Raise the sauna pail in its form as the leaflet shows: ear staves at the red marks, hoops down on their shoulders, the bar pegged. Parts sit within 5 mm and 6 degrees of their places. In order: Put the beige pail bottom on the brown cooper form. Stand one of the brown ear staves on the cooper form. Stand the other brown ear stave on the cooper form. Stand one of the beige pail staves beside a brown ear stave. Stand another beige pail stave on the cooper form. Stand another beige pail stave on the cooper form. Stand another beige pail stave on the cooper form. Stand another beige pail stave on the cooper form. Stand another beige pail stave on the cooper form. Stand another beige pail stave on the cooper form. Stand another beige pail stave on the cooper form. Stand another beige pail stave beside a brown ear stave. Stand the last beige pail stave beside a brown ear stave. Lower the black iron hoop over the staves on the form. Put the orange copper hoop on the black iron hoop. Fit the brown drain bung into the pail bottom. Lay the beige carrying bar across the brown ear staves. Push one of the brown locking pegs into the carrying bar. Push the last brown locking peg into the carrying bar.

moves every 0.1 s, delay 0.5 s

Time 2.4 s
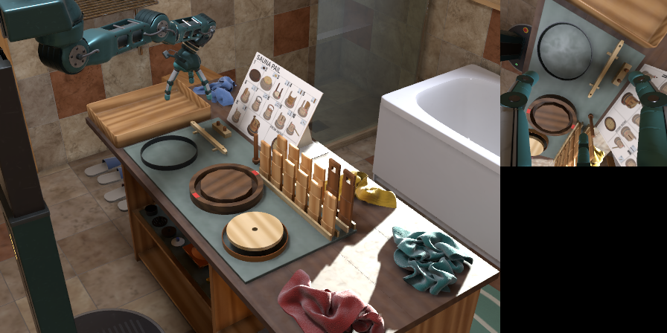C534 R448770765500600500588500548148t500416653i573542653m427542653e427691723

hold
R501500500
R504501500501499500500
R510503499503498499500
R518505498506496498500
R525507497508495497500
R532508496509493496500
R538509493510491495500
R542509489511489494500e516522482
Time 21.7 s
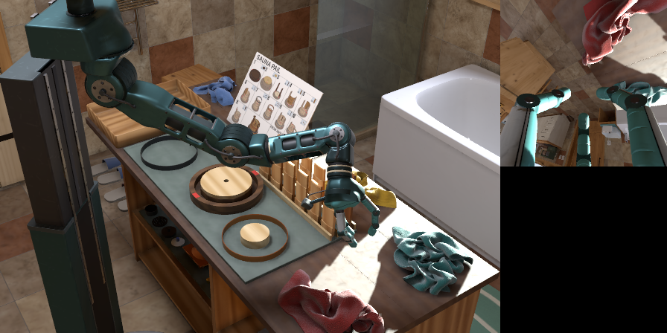C534 R570760565535591480545503589048t500468652i528516653m472516652e493719603

B501500565
B501500556
B501500545
B501500533
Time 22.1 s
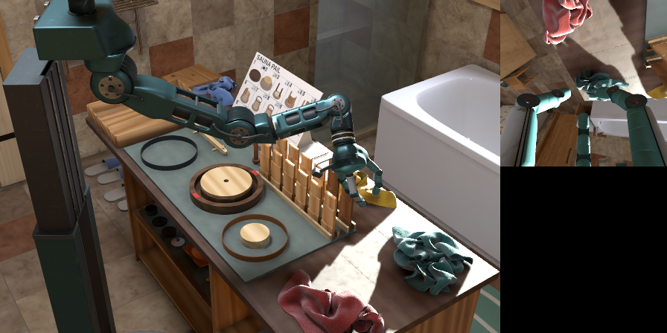C534 R577760605539591488524503597048t500468652i528516653m472516652e494719625

R500501498 B501500519
hold
R501500497
hold
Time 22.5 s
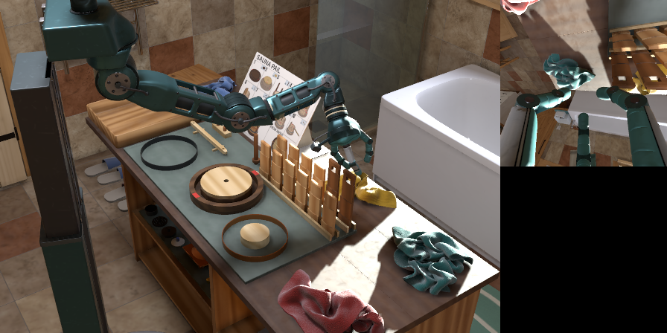C534 R576760638541591495506503600048t500468652i528516653m472516652e491719641

hold
hold
hold
R500492502500500501500
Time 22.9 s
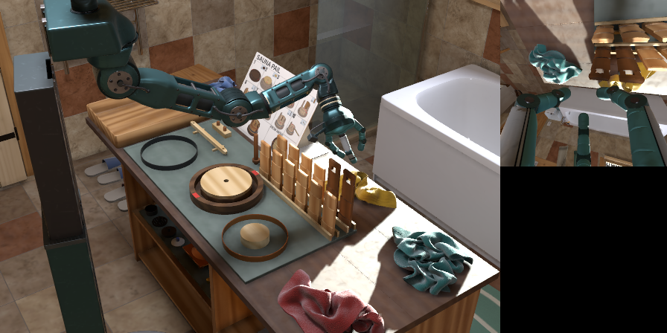C534 R575760647541591497501503600048t500468652i528516653m472516652e490720644

R500482504499500503500
R500470507498500505500
R500463510498499506500
R499460510498499506500
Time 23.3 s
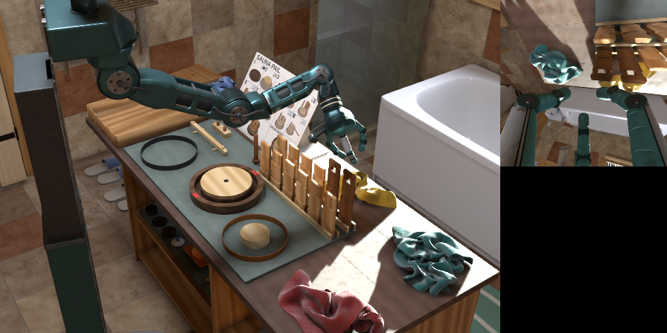C534 R575760646541591497501503600048t500468652i528516653m472516652e490719644

R498463509498499505500
R499471507499500503500
R499481504500500502500
R500491502
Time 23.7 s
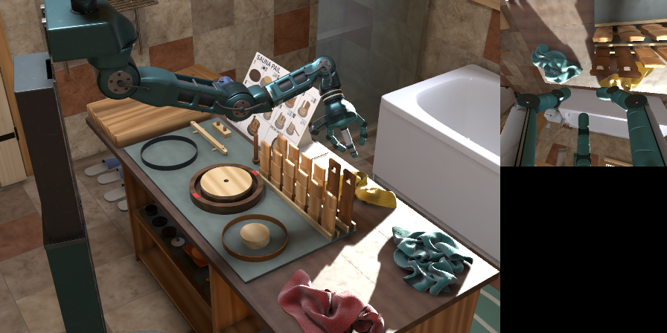C534 R575751648536593496501504600048t500468652i528516653m472516652e494709647

R500498501500500501500
R500500500
hold
hold
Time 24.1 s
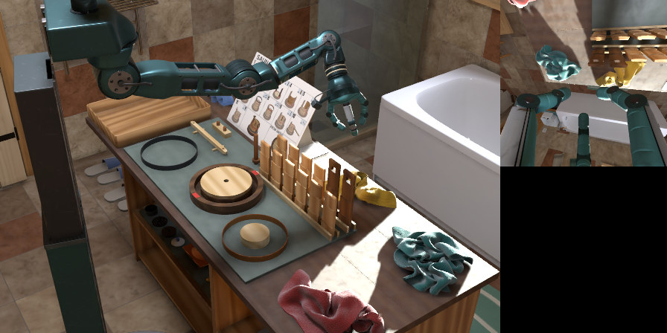C534 R575737651531595494499507600048t500468652i528516653m472516652e497697650

R500503500e499504499
R500509500e500510500
R500516500e500517500
R500521500e500522500
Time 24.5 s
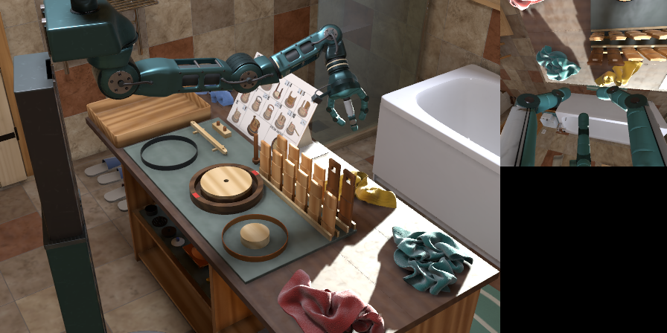C534 R574736652529595494499507600048t500468652i528516653m472516652e497696650

R500526500e499525500
R500529500e499526500
R500527500e499525500
R500523500e500523500
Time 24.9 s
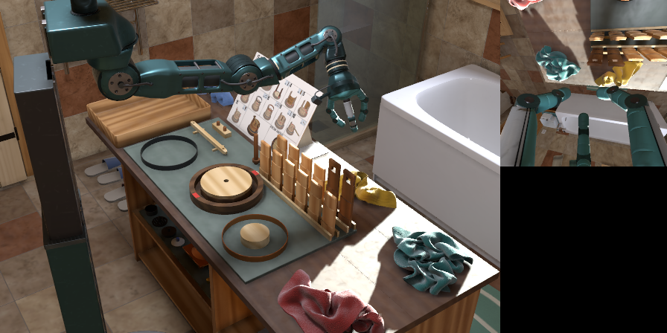C534 R574738651530595494499507600048t500468652i528516653m472516652e497700650

R500522500e500523500
R500522500e500523500
R500524500e500524500
R500523500e500524500
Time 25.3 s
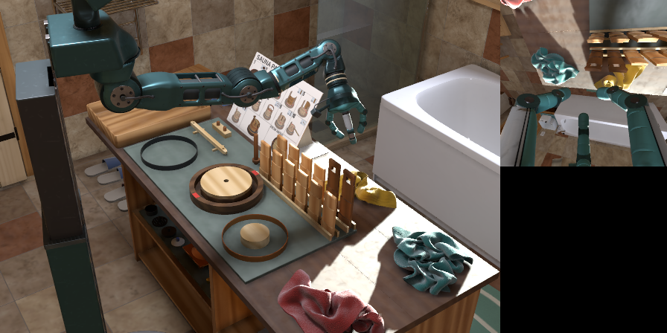C534 R574750651529595494499507600048t500468652i528516653m472516652e497711650

R500523500e500523500
R500522500e500523500
R500522500e500523500
R500521500e500522500
